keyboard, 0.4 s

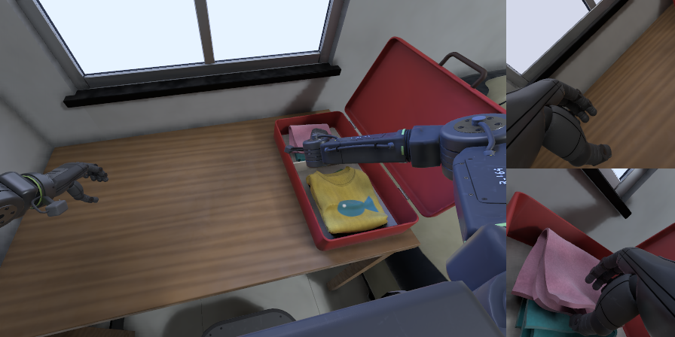R 207 559 534, 12 94 32, 32 -34 88, 42, tips 12 12 104, 18 67 105, 3 66 105, -11 67 102, -23 68 92. L -367 445 287, 10 98 17, -5 18 -98, 39, tips 12 -13 105, 18 -65 105, 3 -65 106, -11 -65 102, -23 -67 92. Base. Head -12 52. Camera 619, 0 79 61, 100 0 0

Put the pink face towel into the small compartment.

R> a1 r1 s3 x9 thumb 0 5 0 index 0 -3 0 middle 0 -4 0 ring 0 -8 0 little 0 -7 0
